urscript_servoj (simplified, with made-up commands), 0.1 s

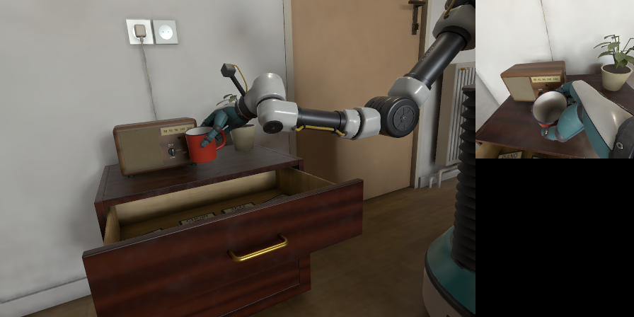R joints 65 2 65 -48 -61 110, 802 -364 229, 73 -11 -68, 0 -99 16, 69, tips 16 6 124, 21 91 125, 4 91 125, -13 87 122, -28 90 109. Torso joints 28. Camera 868 351 337, -21 -95 -24, -97 24 -9
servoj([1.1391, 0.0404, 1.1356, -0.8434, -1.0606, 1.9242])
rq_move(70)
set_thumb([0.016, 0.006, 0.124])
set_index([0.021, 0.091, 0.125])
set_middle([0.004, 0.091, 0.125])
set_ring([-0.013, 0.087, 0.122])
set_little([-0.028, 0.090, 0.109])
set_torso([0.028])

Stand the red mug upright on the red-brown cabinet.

servoj([1.1731, 0.0424, 1.0469, -0.8576, -1.0988, 2.1301])
rq_move(110)
set_thumb([0.013, 0.040, 0.118])
set_index([0.020, 0.076, 0.125])
set_middle([0.005, 0.083, 0.124])
set_ring([-0.012, 0.084, 0.122])
set_little([-0.027, 0.091, 0.108])
